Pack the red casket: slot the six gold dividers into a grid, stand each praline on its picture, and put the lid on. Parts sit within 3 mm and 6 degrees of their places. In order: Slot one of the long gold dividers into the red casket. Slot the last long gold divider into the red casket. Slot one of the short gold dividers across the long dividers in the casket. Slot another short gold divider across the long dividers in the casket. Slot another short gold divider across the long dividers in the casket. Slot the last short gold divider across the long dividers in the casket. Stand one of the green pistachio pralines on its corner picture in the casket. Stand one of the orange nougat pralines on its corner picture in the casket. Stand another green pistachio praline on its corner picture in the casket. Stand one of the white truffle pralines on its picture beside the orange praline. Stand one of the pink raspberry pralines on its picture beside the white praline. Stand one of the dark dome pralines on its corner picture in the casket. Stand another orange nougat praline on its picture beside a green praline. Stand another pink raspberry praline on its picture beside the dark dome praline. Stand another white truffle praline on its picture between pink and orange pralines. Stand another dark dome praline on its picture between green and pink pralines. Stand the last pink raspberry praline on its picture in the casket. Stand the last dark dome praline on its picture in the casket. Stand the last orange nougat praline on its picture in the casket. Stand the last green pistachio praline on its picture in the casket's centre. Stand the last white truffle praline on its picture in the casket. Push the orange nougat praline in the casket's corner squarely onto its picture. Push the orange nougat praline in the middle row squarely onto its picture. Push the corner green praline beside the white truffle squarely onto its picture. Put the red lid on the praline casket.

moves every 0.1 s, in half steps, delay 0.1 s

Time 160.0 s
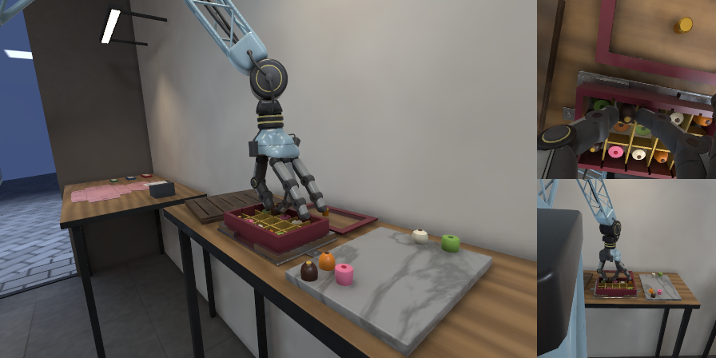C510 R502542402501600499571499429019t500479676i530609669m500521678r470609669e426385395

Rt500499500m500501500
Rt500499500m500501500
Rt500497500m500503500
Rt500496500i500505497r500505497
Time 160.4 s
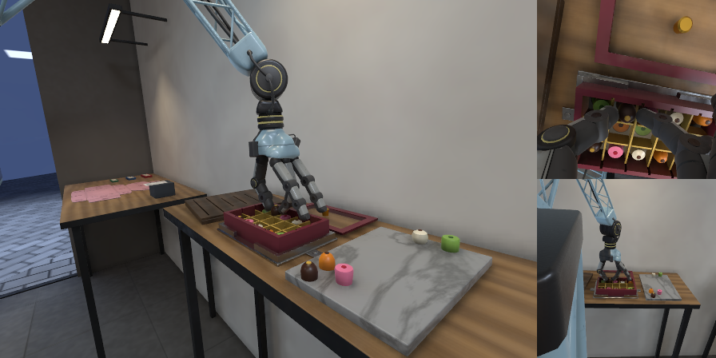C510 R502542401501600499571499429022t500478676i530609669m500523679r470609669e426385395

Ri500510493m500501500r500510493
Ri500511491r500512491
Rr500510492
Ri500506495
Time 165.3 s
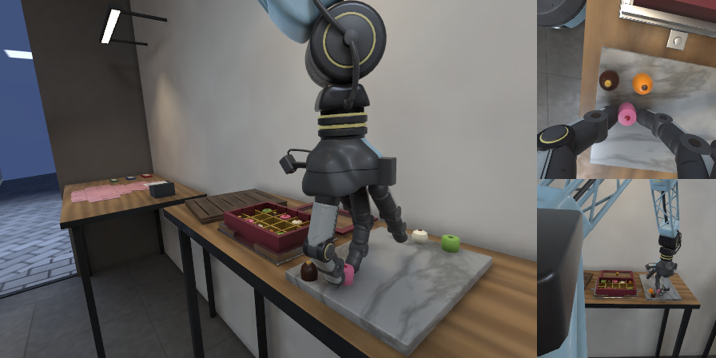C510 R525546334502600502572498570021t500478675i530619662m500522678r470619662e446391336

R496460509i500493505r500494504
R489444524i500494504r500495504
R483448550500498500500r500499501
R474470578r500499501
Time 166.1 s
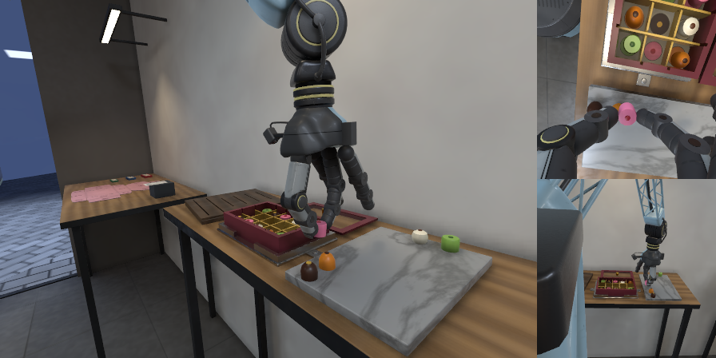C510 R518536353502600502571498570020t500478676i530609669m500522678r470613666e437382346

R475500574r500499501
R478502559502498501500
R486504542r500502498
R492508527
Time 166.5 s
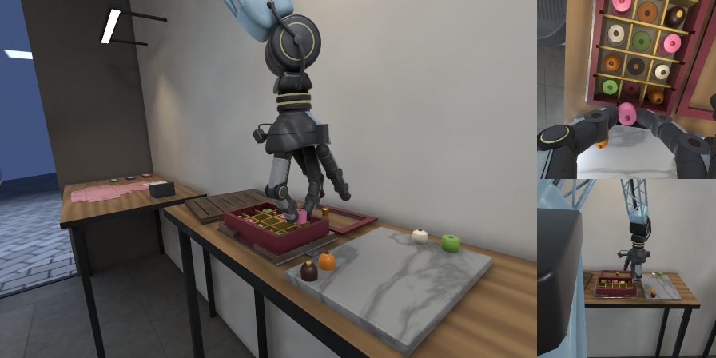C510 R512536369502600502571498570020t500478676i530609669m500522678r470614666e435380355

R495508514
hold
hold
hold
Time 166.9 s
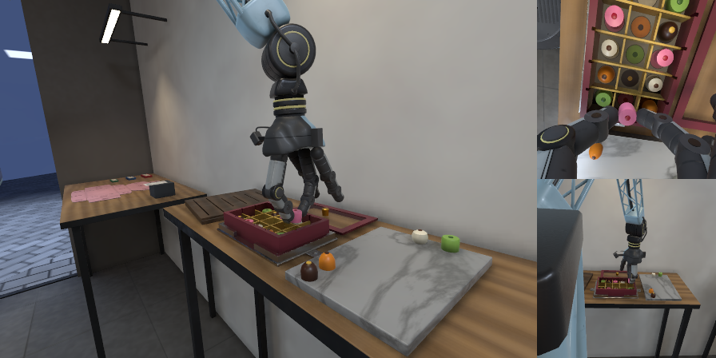C510 R511537372501600502571498571020t500478676i530609669m500522678r470611668e435380356

R501508498
R500516497
R500522497
R498522499
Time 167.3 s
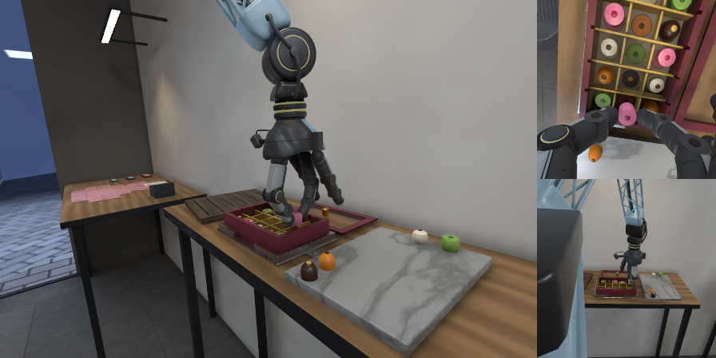C510 R511539372501600502571497571020t500478676i530609669m500522678r470610668e436381356

R498516499
R500510500t500502500i500501500m500496499r500504497
Rt500501500i500501500m500499500r500502499
Rt500499500i500499500m500501500r500501500
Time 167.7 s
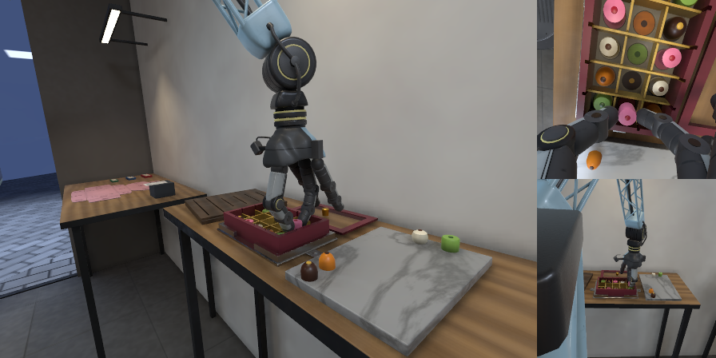C510 R511542372501600502571497571021t500478676i530610669m500522678r470610669e438383356

Ri500499500
Rt500499500m500501500
Rt500499500m500501500
Rt500497500m500503500
Rt500497500
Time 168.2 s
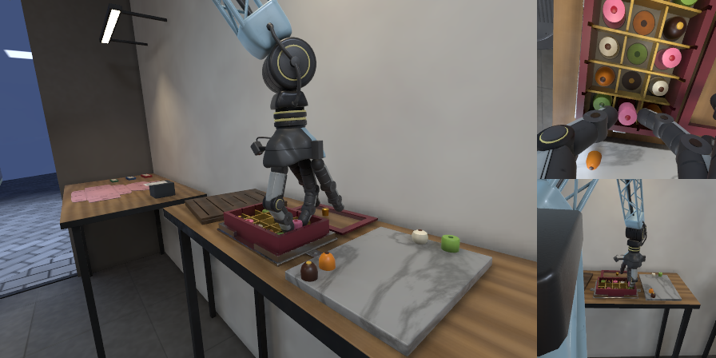C510 R511542372501600502571497571024t500477676i530609669m500524678r470610669e438383356

Rt500496500i500504497r500505497
Ri500510493r500508494
Ri500511492
Ri500510493r500509492
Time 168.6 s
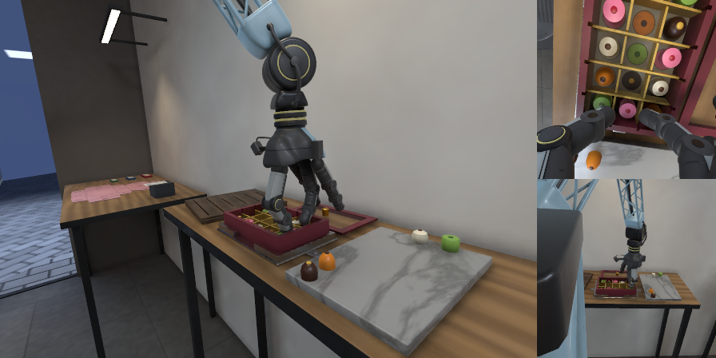C510 R511542372501600502571497571030t500473676i530613666m500526678r470613666e438383356

Rt500499500i500507495r500507494
Rr500505496
Ri500502498r500505496
Rr500504496
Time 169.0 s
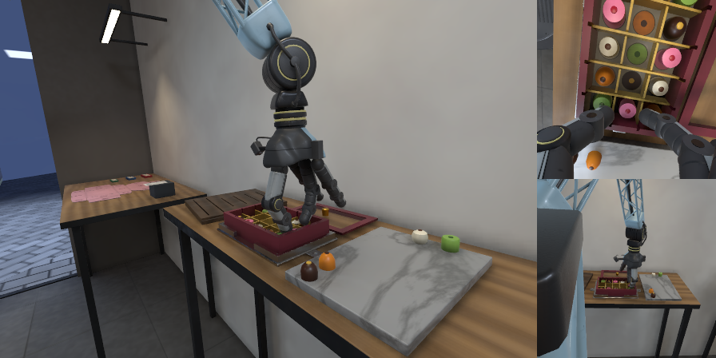C510 R511542372501600502571497571031t500472676i530623658m500526678r470620661e438383356

hold
Ri500503497r500503497
R498492499t500499500m500501500r500503497
R500478497
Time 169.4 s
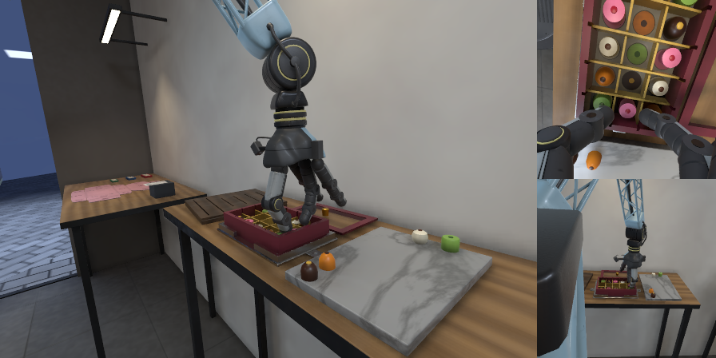C510 R511542372501600502571497571032t500472676i530622659m500526678r470621660e438383356

R501470478498508499500
R503470447498522499500
R503480417500546500500r500503497
R504490398500570503500
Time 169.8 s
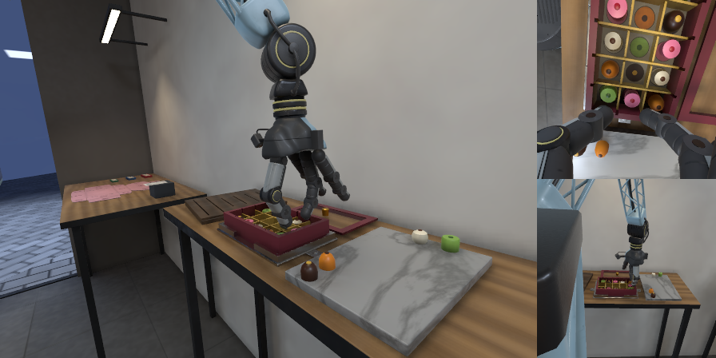C510 R511537367502600501575497566033t500471676i530622659m500527678r470620661e435380355

R506498399500588503500
R506502409499594502500r500503497
R503506422499582502500
R503512440499560502500r500503497
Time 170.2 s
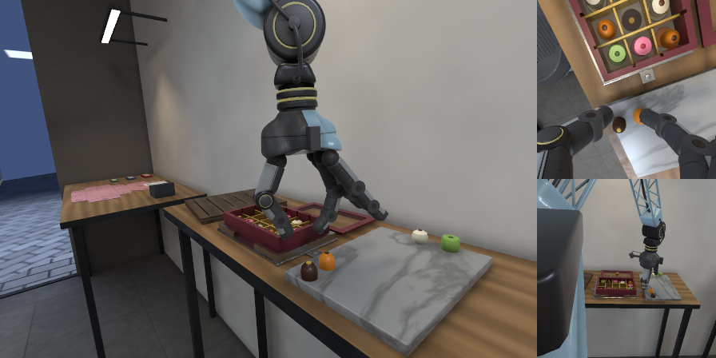C510 R512536348501600501599498515033t500471676i530622659m500527678r470619662e435380353

R501518458499534502500r500503497
R500520477r500503497
R500514490498502499500
hold
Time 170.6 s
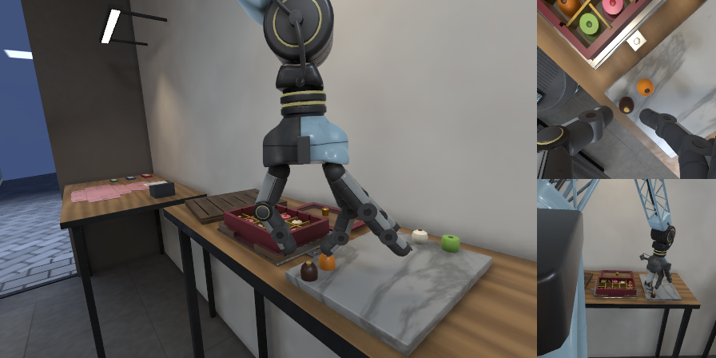C510 R513539338500600500599500486033t500471676i530622659m500527678r470616664e438382352

hold
Rr500506495
hold
hold
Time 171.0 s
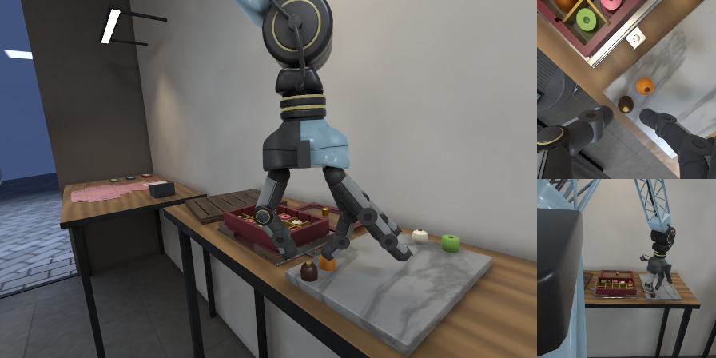C510 R513540338501600500599499486033t500471676i530622659m500527678r470616664e438382352

R500506500r500505496
R500514500r500505496
R500524500r500505496
R500528500r500504496
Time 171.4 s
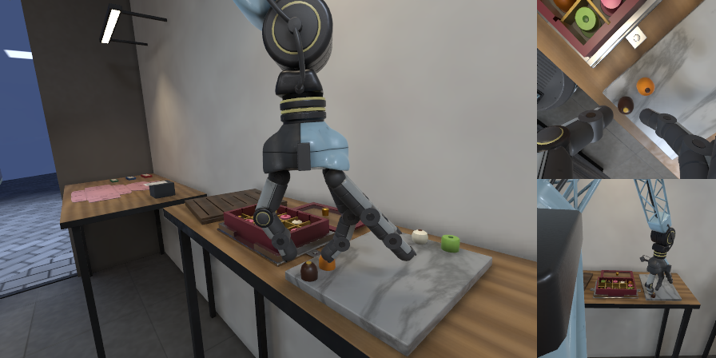C510 R513541337501600500599499486033t500471676i530622659m500527678r470621661e439383352

R499524502
R500516500t500502500i500502498m500497500
R498508499t500506500m500494500
R498504499
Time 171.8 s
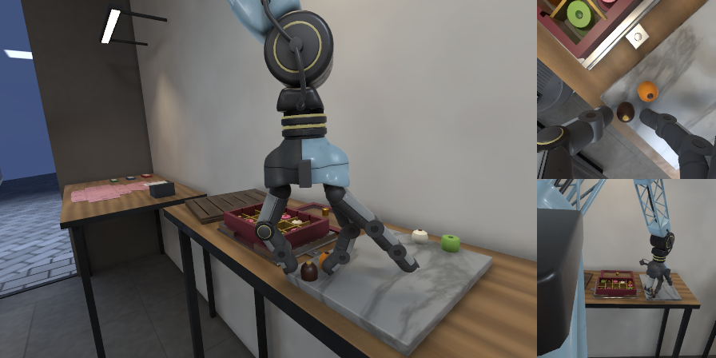C510 R513546338501600500599499486033t500471676i530622659m500527678r470624657e442386352

R500502500t500506500i500503497m500494500
Rt500506500m500494500
Rt500506500m500494500
Rt500502499m500496498r500499501
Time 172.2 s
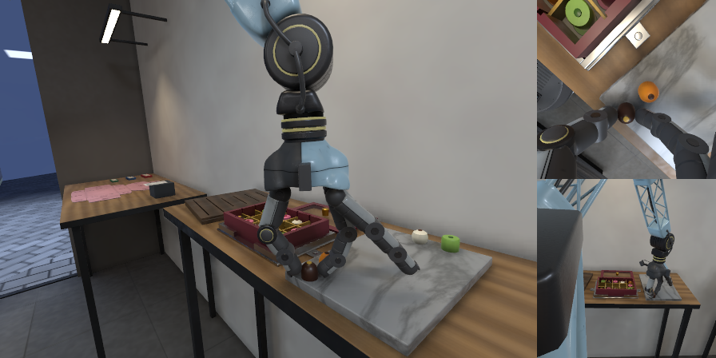C510 R513547338501600500599499486020t500477676i530621661m500520679r470624657e442386352

Rt500503498i500500499m500493497r500494505
Ri500497502r500493506
Rt500506498i500497503m500492497r500492506
R500492500i500499501m500493498r500492506
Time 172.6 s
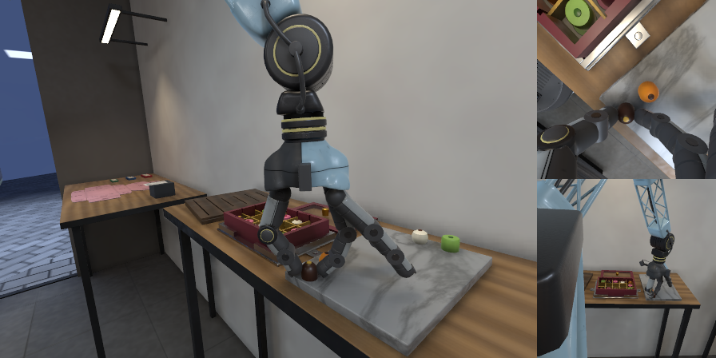C510 R513547337501600500599499486018t500478676i530615665m500519678r470619661e442386352

R500478500r500492506
R497458510t500505499r500494505
R494440528r500495504
R491444556t500504499r500497502
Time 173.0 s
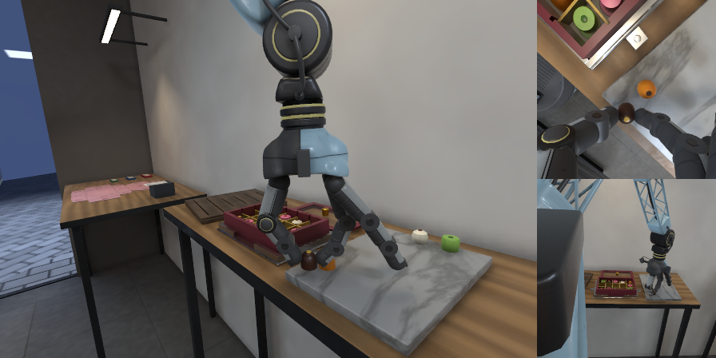C510 R513541339501600500599499486018t500479676i530616665m500520678r470611668e440384352

R486468585r500500499
R483494605
R483500612r500500499
R482500607
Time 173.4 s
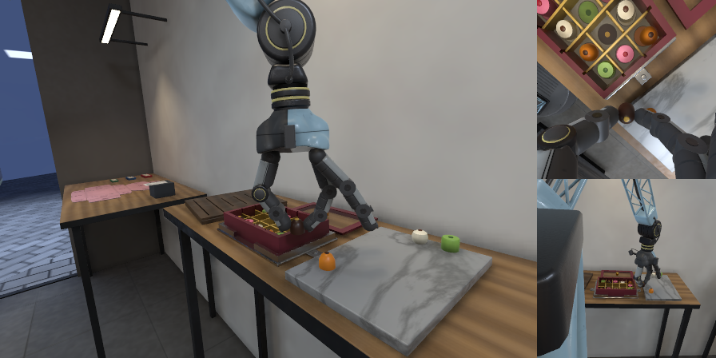C510 R510536356501600500599499486018t500478676i530616665m500520678r470609668e433379360

R485500596
R487504580
R491508566
R492512547502500501500
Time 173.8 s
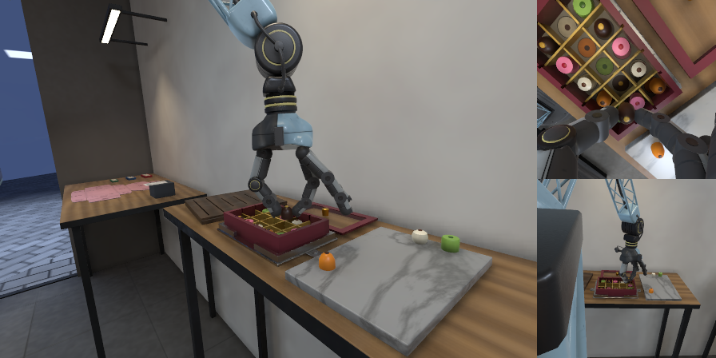C510 R507536375501600499599499486018t500478676i530616665m500520678r470608668e430379371

R496514529
R499512512
hold
R500502500
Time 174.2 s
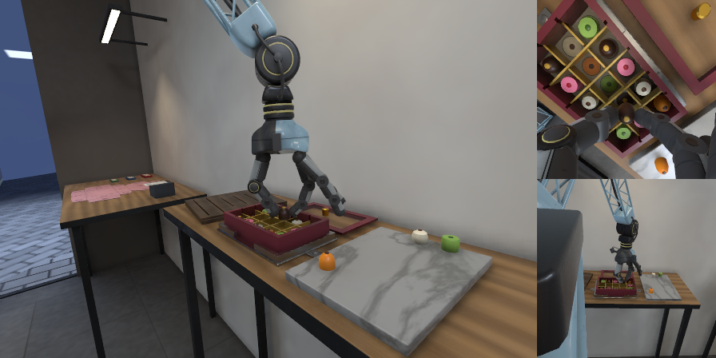C510 R506538380501600500599499486018t500478676i530616665m500520678r470608668e431380375

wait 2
R500504500
R500510500
R500516500
R498516499
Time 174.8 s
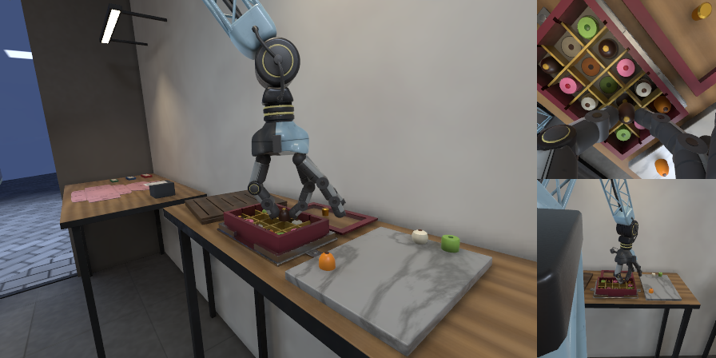C510 R506540380501600500599499486018t500478676i530616665m500520678r470608668e432381375

R498512499
R500506500t500503499m500495498r500501500
Rt500501500m500498500r500501500
Rt500499500m500501500r500499500
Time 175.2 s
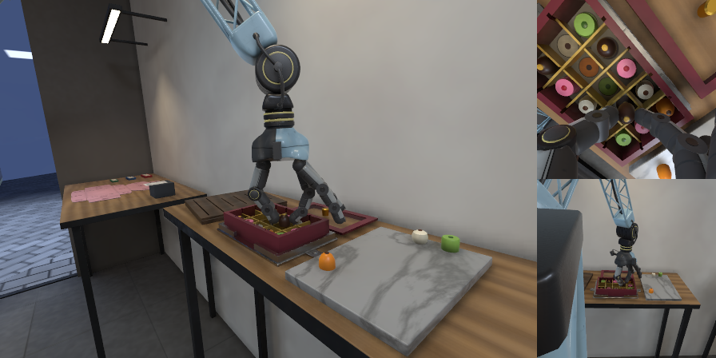C510 R506542380501600500599499486018t500478676i530616665m500520678r470609668e433382375

R500500500r500499500
Rt500499500m500501500
Rt500499500
Rt500497500m500503500
